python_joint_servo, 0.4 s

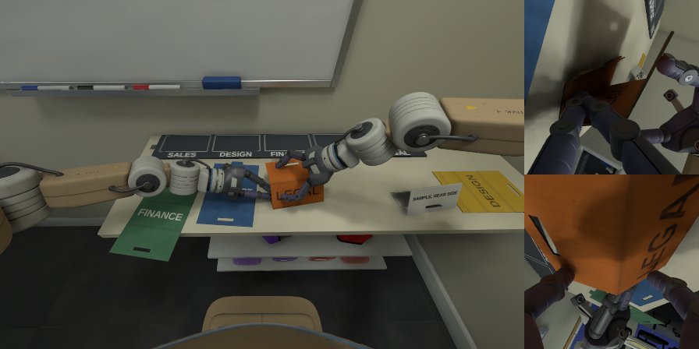R joints 97 35 -103 108 -37 -2 -33, 438 -55 822, 21 62 -75, -92 -13 -37, 71, tips 0 -45 146, 0 43 147. L joints 71 31 -95 95 -11 10 -97, 428 -36 805, 14 -93 -35, 39 -28 88, 0, tips 0 -23 143, 0 -31 158. Torso joints 373. Base. Head 0 50. Camera 112 0 1237, 64 0 -77, 0 -100 0
right.servo_j([1.700, 0.608, -1.803, 1.890, -0.648, -0.032, -0.584])
right.gripper.move(0.071)
right.move_thumb(0.000, -0.045, 0.146)
right.move_index(0.000, 0.043, 0.147)
left.servo_j([1.233, 0.544, -1.656, 1.654, -0.194, 0.173, -1.699])
left.gripper.move(0.000)
left.move_thumb(0.000, -0.023, 0.143)
left.move_index(0.000, -0.031, 0.158)
torso.move(0.373)
base.move(0.000, 0.000, 0.000)
head.move(0.000, 0.872)

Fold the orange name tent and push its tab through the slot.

right.servo_j([1.750, 0.425, -1.812, 1.606, -0.841, 0.268, -0.472])
right.gripper.move(0.018)
right.move_thumb(0.000, -0.027, 0.144)
right.move_index(0.000, 0.021, 0.142)
left.servo_j([1.231, 0.539, -1.664, 1.650, -0.205, 0.162, -1.701])
left.move_thumb(0.000, -0.037, 0.122)
left.move_index(0.000, -0.027, 0.158)
